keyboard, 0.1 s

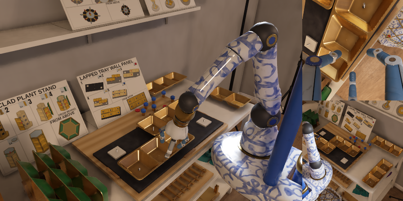R 82 676 788, -22 96 19, 69 29 -66, 69, tips 0 -38 147, 39 23 147, -39 23 147. Base. Camera 810, 0 50 87, 100 -1 0

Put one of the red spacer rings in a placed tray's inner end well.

-
